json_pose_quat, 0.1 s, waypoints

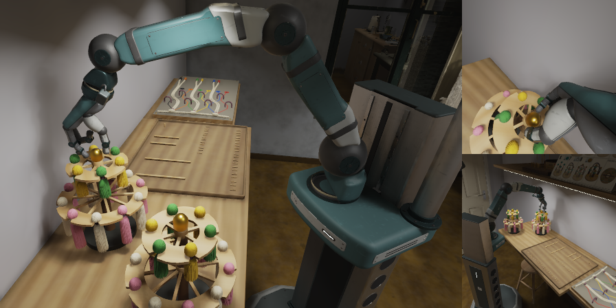R 617 -240 268, -22 10 -97, 88 -41 -24, 22, tips 15 21 124, 15 73 126, 7 44 74. Base. Camera 619 462 658, -40 -76 -51, -90 43 6
{"arm": {"position": [0.617, -0.240, 0.268], "rotation": [0.102, -0.836, -0.535, 0.065], "gripper": 0.022, "thumb": [0.015, 0.021, 0.124], "index": [0.015, 0.073, 0.126], "middle": [0.007, 0.044, 0.074]}, "base": [0.000, 0.000, 0.000]}

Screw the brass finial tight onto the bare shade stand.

{"arm": {"position": [0.613, -0.238, 0.263], "rotation": [0.002, -0.843, -0.538, 0.002], "middle": [0.006, 0.044, 0.075]}}
